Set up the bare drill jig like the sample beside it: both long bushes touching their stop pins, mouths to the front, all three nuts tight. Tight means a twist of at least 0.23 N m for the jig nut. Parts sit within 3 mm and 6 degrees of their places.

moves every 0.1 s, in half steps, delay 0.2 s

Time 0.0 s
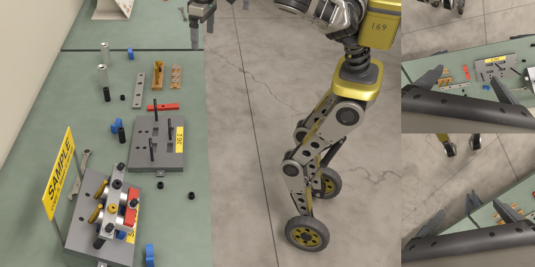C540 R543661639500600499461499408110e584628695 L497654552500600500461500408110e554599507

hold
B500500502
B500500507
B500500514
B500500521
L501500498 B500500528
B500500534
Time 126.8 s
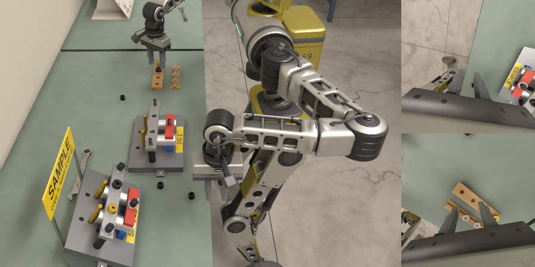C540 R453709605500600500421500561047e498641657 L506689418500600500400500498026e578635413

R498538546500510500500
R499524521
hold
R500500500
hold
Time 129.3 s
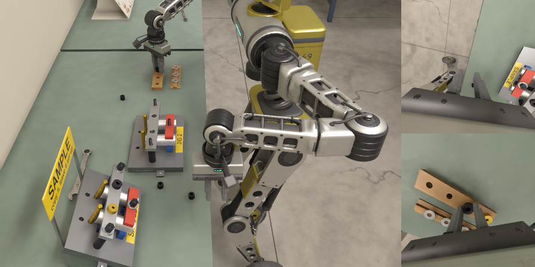C540 R452724619500600500428500569024e505643660 L506689418500600500400500498026e578635413

R505450429500510500500
R505460410500514500500e450496479
R506468401500516500500
R506472401500514500500
R506474401500514500500
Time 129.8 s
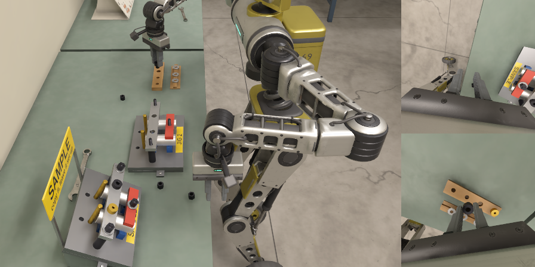C540 R453709605500600500433500574024e500641658 L506689418500600500400500498026e578635413

R506472401500516500500
R507472399500516500500
R508474400500516500500
R507472402500516500500
R506472401498516499500
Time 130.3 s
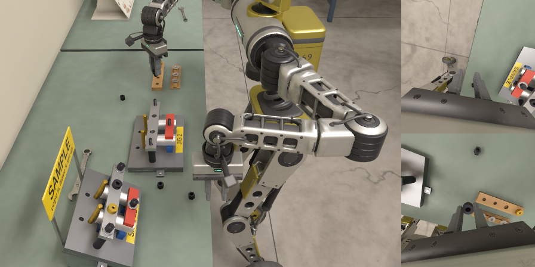C540 R455701577500600501444499583024e480642644 L506688418500600500400500498026e578635413

R506472401497514501500e447486417
R507474402499514502500
R507474402500516500500
R506472401500516500500
R506478401499514502500
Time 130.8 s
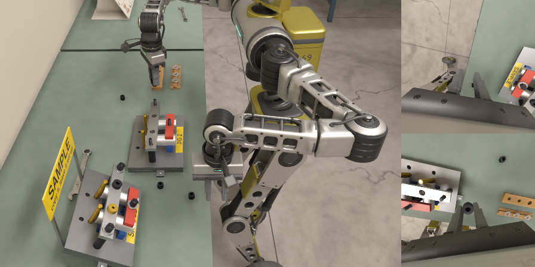C540 R456694550500600500457500590024e464640621 L506689418500600500400500498026e578635413

R505502405499514502500
R505528417499512502500
R504550446497508501500
R503558476498504499500
R499540495
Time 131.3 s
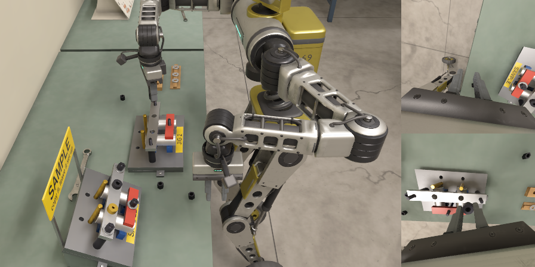C540 R458693524500600501470499595024e458639595 L506689418500600500400500498026e578635413

R500514500
hold
hold
hold
R500504500
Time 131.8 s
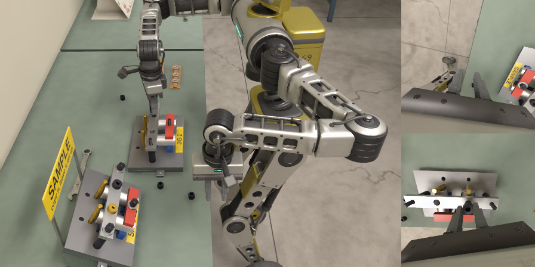C540 R458701520500600500472500596024e458644592 L506689418500600500400500498026e578635413

R500508500
R500510500
R500510500
R500510500
R500512500
R500512500
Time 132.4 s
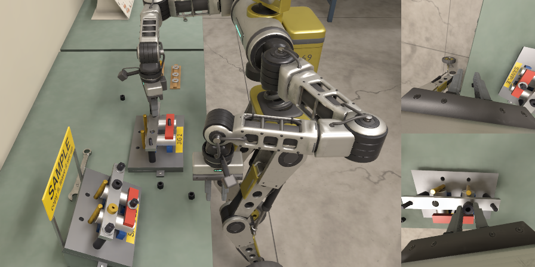C540 R458703520500600500472500596024e458645592 L506689418500600500400500498026e578635413

R500510500
R500508500
hold
hold
R500500500500500500514
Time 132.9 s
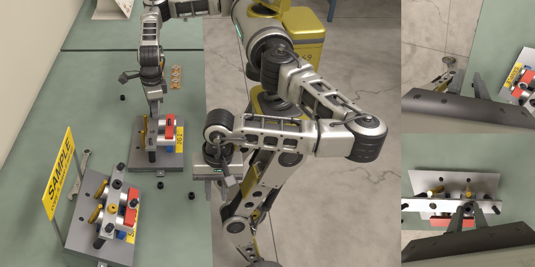C540 R458706520500600500472500596024e458646592 L506689418500600500400500498026e578635413

R500500500500500500509
hold
hold
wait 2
R500468500
R501440505500500500514
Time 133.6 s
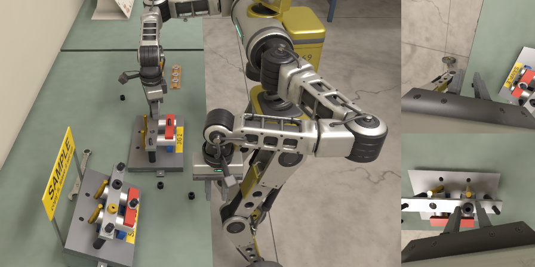C540 R458706520500600500472500596033e458646592 L506689418500600500400500498026e578635413

R511446537
R521468571
R525490592
R526506597
R528516598
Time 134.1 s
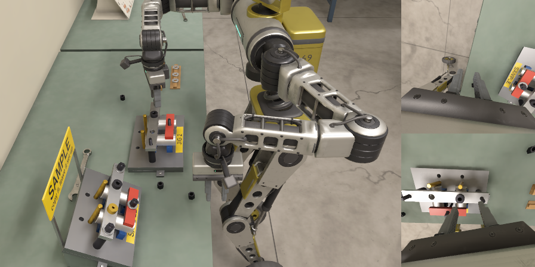C540 R461695528500600500472500596047e458641600 L506689418500600500400500498026e578635413

R528518598
R525516599
R519516600e557498599
R514518601e568496597
R508518600e577496593
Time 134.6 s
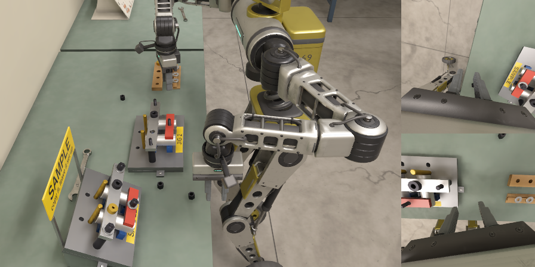C540 R468698555500600500472500596047e467642628 L506689418500600500400500498026e578635413

R501518600e586496586
R493516601e590492575
R484516600
R477516598
R470518596
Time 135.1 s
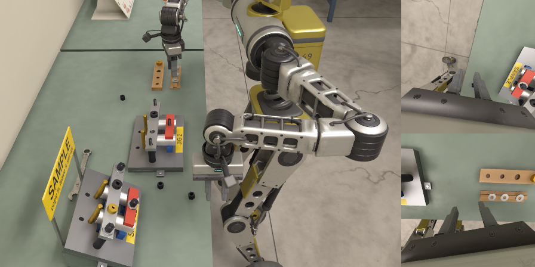C540 R469703584500600500472500596047e490641652 L506689418500600500400500498026e578635413

R464516595
R462516594
R461516593
R460520590500500500500
R460524586
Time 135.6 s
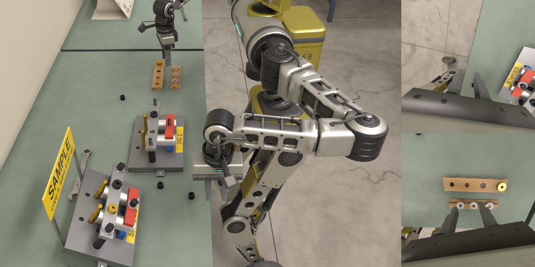C540 R461708611500600500472500596047e510639662 L506689418500600500400500498026e578635413

R469532568
R482536543
R491522518
R498508503
hold
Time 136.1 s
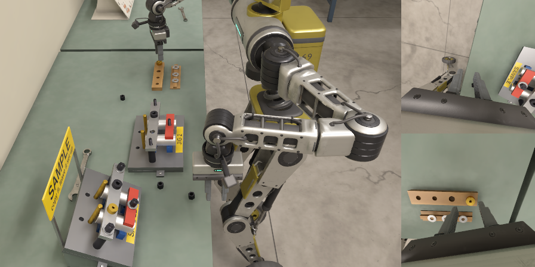C540 R452715631500600500472500596047e513639663 L506689418500600500400500498026e578635413

R500500500
R500502500
R500516500
R500530500
R499532502
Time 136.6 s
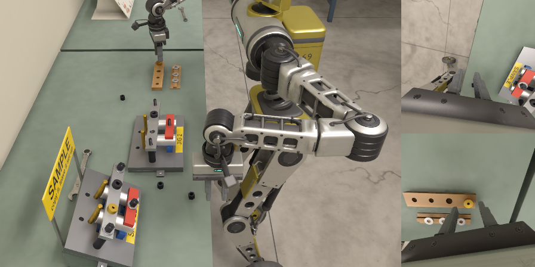C540 R452717631500600500472500596047e513639663 L506689418500600500400500498026e578635413

R500526500
R500514500
R502506501
hold
R500500500500500500460
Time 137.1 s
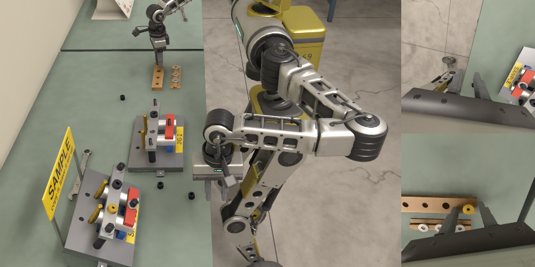C540 R452723632500600500472500596047e511641662 L506689418500600500400500498026e578635413

R500498500500500500460
R500498500500500500471
hold
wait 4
R500470500
R499438495
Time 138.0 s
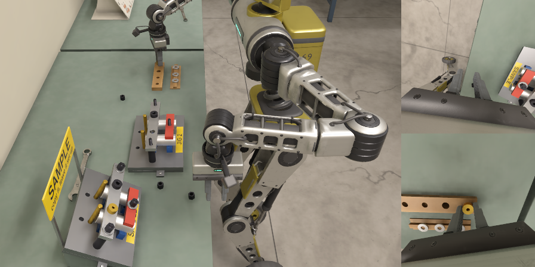C540 R452723632500600500472500596024e511641662 L506689418500600500400500498026e578635413

R495426474
R489434449
R481454423
R476474407e431502475
R475484401e423498468
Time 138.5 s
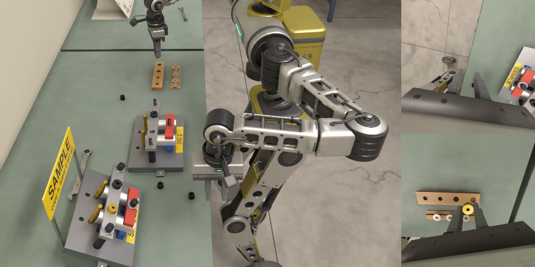C540 R451709626500600500472500596024e511639662 L506689418500600500400500498026e578635413

R475486401e425500462
R478486401
R479488399
R482488398
R484486397
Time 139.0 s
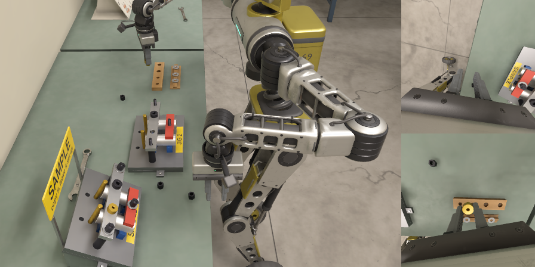C540 R444704599500600500472500596024e491640653 L506688418500600500400500498026e578635413

R489486398
R496486397
R500486398
R505486398e450492419
R512486398
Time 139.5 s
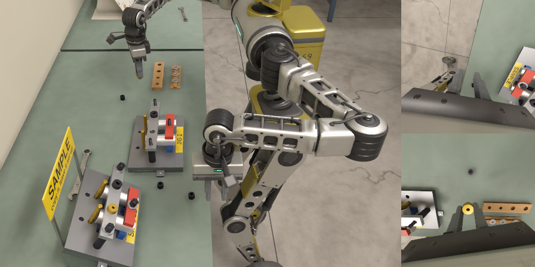C540 R440700570500600500472500596024e472641635 L506689418500600500400500498026e578635413

R518486399
R522486401499500502500
R526486401
R531486402
R534486404
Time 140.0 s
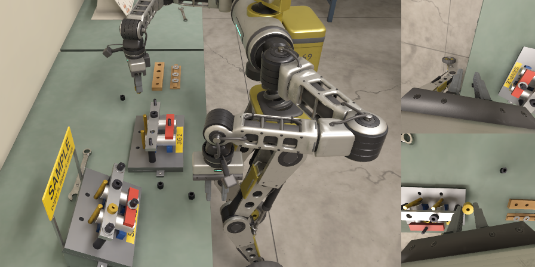C540 R444696542500600500472500596024e461640612 L506689418500600500400500498026e578635413

R536486405
R536488405
R536500405
R533514410
R524534437
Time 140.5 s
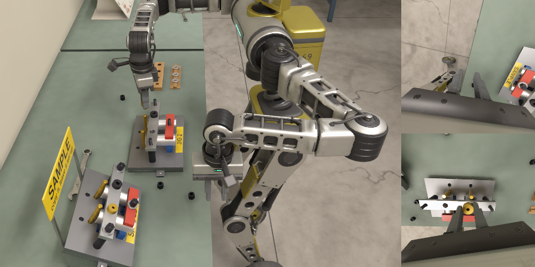C540 R453693515500600500472500596024e458638587 L506689418500600500400500498026e578635413

R513546466
R504532489
R499510497
hold
hold
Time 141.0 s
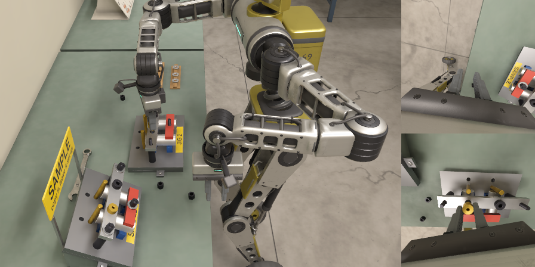C540 R459700500500600500472500596024e460643572 L506689418500600500400500498026e578635413

hold
R502504501
R502508501
R500510500
R500510500
R500512500
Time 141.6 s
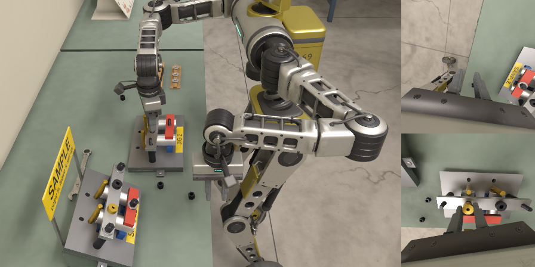C540 R459702500500600500472500596024e460643572 L506689418500600500400500498026e578635413

R500512500
R500510500
R500510500
hold
R498502499
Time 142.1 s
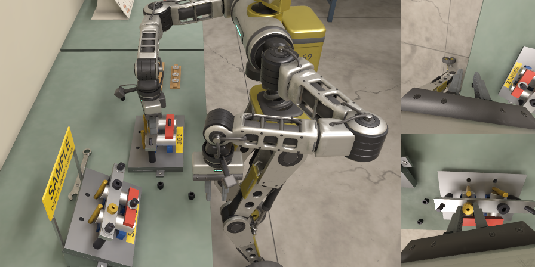C540 R459705500500600500472500596024e460645572 L506689418500600500400500498026e578635413

hold
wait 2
R500500500499500502514
R500500500499500502509
hold
R500500500
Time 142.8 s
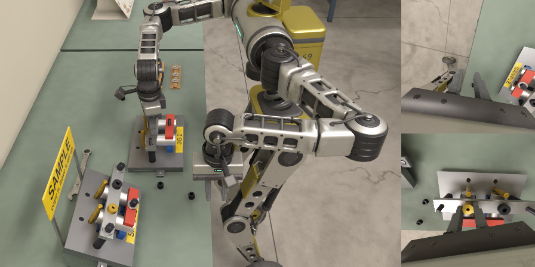C540 R459705500500600500472500596029e460645572 L506689418500600500400500498026e578635413

hold
hold
R500466500
R501434503501498498517
R502428527500490500500
R506442557500480500500
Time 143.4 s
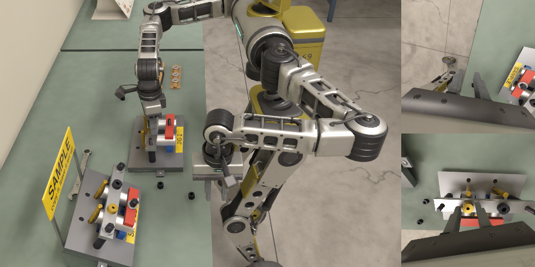C540 R459703500500600500472500596033e460644573 L506689418500600500400500498026e578635413

R509472582503470499500
R512504598503464499500
R512520605501462498500
R511524607501460498500
R511524607501460498500
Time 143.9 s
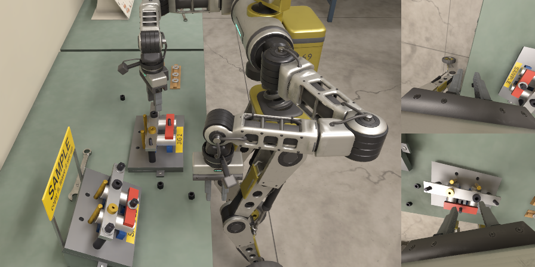C540 R461691517499600500452499588050e457638589 L506689418500600500400500498026e578635413

R512524605501460498500
R514524606501460498500
R512524605501462498500
R510524604501462498500
R512524605501462498500
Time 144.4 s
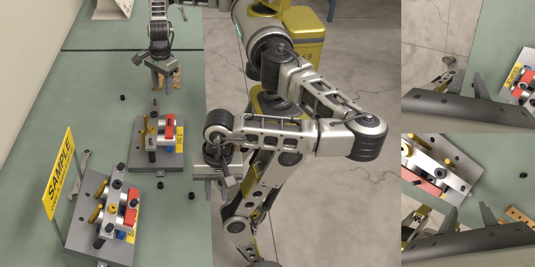C540 R464697547500600500423500563050e463641619 L506689418500600500400500498026e578635413

R512524605502462501500e572496594
R512522605500460500500e584494590
R510522604501460498500e591494585
R510526604501462498500e595494571
R512534598500464500500
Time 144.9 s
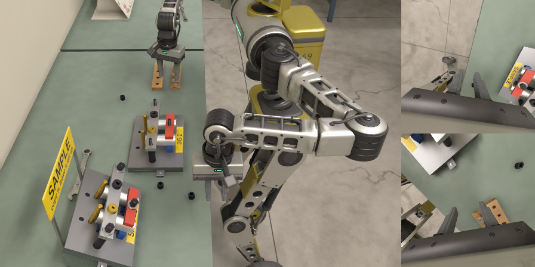C540 R467704576500600499405500531050e482641646 L506688418500600500400500498026e578634413

R509546590502466501500
R507556562502476501500
R503556534500486500500
R501534514
R500510504
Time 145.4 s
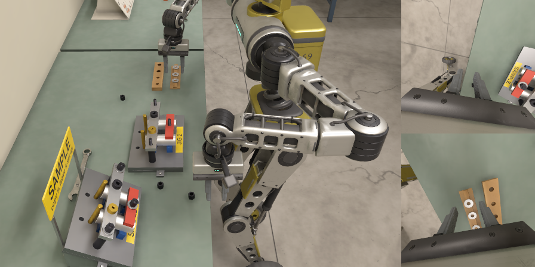C540 R470715600499600500400499500050e505641660 L506688418500600500400500498026e578635413

hold
R501500498
R501502498
R500514500
R500526500
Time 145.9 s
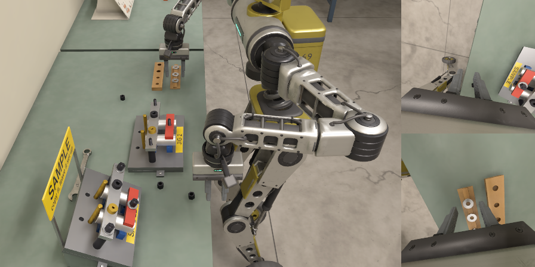C540 R470720602500600500400500498050e506641661 L506689418500600500400500498026e578635413

R500528500
R500524500
hold
R500502500
hold
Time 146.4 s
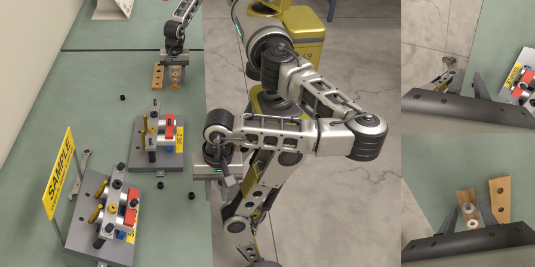C540 R470726602500600500400500498050e504643660 L506689418500600500400500498026e578635413

R500500500501500498460
R500500500501500498460
R498500499500500500468
hold
hold
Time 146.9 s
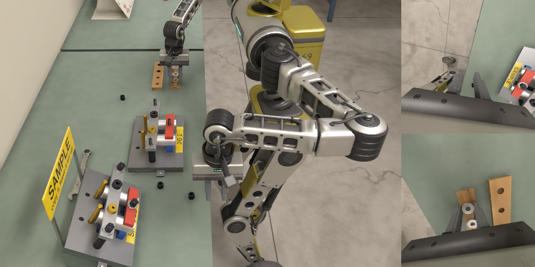C540 R470726602500600500400500498027e504643660 L506689418500600500400500498026e578635413

hold
R500470500
R500442493
R494436466
R488442435
R483454415e416496457
R484466406
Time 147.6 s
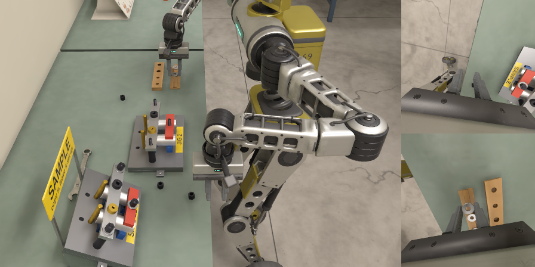C540 R470716599500600500400500498027e503642660 L506688418500600500400500498026e578635413

R482470405
R482472405
R483470404
R483470404499500502500
R484472406
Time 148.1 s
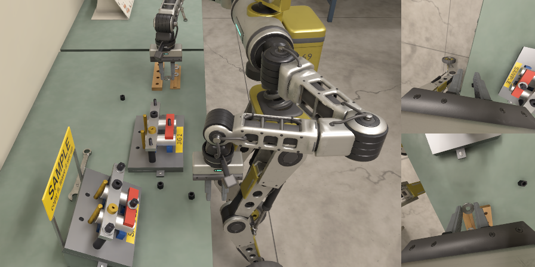C540 R465706574501600500400501498027e479642643 L506688418500600500400500498026e578635413

R484472406e448488408
R483474404e454484405
R484480406
R487498427
R489512452
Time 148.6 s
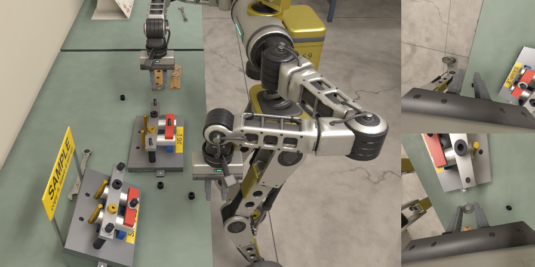C540 R460698547500600500400500498027e463639619 L506689418500600500400500498026e578634413

R495514476
hold
hold
hold
hold
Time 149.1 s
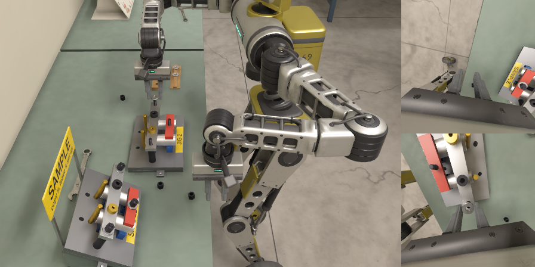C540 R458699535500600500400500498027e459640607 L506689418500600500400500498026e578635413

R499504502
R499508502
R497510501
R498512499
R500512500
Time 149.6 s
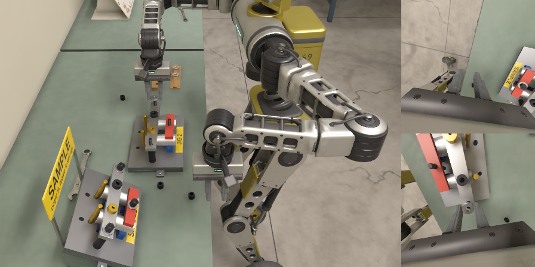C540 R458700535500600500400500498027e459641607 L506689418500600500400500498026e578635413

R502510501
R500512500
R500512500
R500510500
R500510500
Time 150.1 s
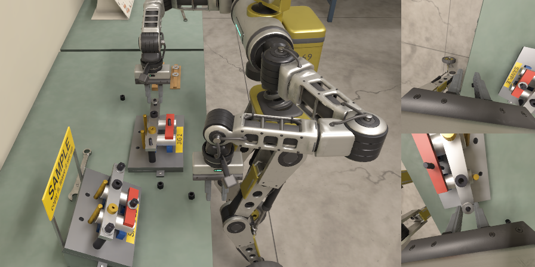C540 R458703535500600500400500498027e460642607 L506689418500600500400500498026e578635413

R500512500
R500512500
R500510500
hold
R500500500
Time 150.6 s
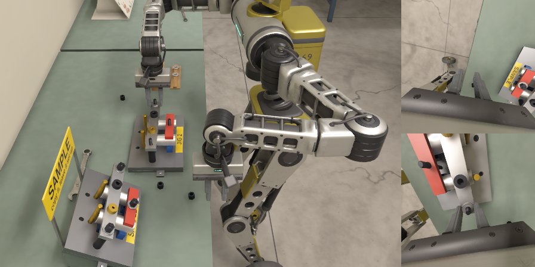C540 R458706535500600500400500498027e460644607 L506689418500600500400500498026e578635413

hold
hold
hold
hold
hold
R500500500500500500515
R500500500500500500509
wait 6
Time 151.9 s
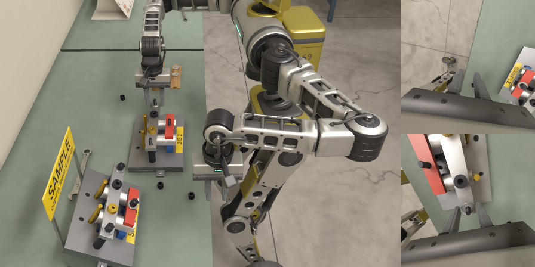C540 R458706535500600500400500498036e460644607 L506689418500600500400500498026e578635413

R501470498
R500444504500500500514
R495456539
R491484574
R490508594
R491520597
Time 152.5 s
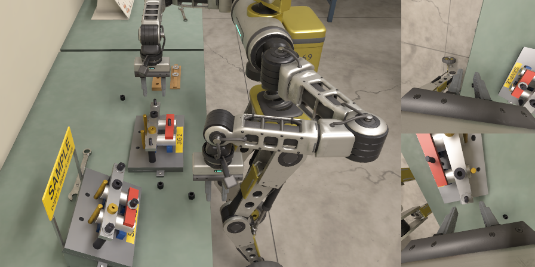C540 R457698541500600500400500498050e460640611 L506689418500600500400500498026e578635413

R494526599
R499526599
R506526599
R513526599
R519524597
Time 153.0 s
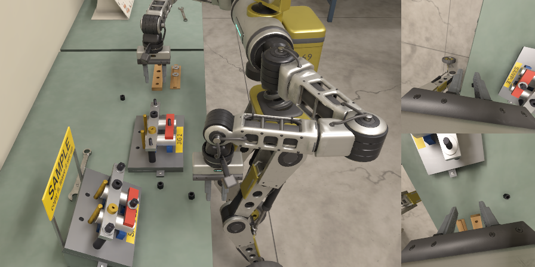C540 R456703568500600499400500498050e473641636 L506689418500600500400500498026e578635413

R525524594
R530524595
R535524593
R536526591
R535530586
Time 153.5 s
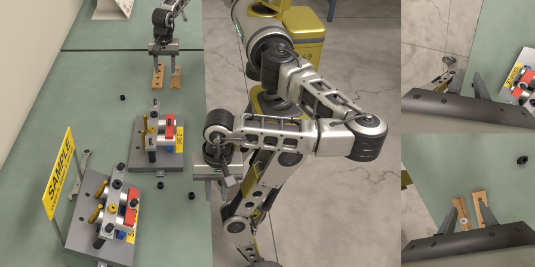C540 R463710595500600500400500498050e495642655 L506689418500600500400500498026e578635413

R526536566
R517538542
R507524520
R501508505
hold
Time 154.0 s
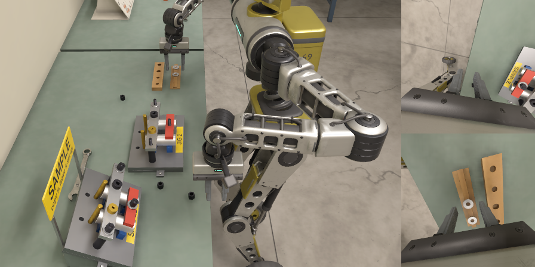C540 R470719613500600500400500498050e515639663 L506689418500600500400500498026e578635413

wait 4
R498500499
hold
hold
hold
R500514500
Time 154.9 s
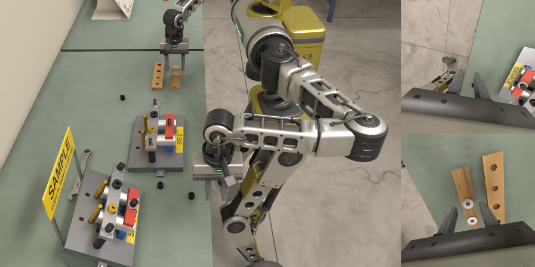C540 R470720613500600500400500498050e515640663 L506689418500600500400500498026e578635413

R500528500
R500530500
R500522500
R500512500
hold
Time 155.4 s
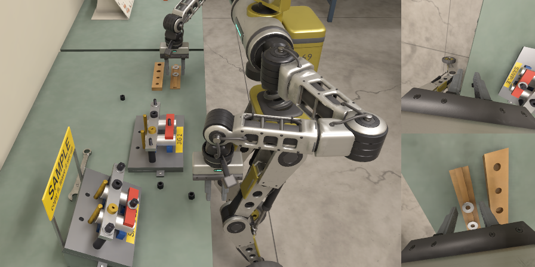C540 R470725613500600500400500498050e513641663 L506689418500600500400500498026e578635413

hold
R502500501500500500460
R502500501500500500460
R500500500500500500460
R500500500500500500490
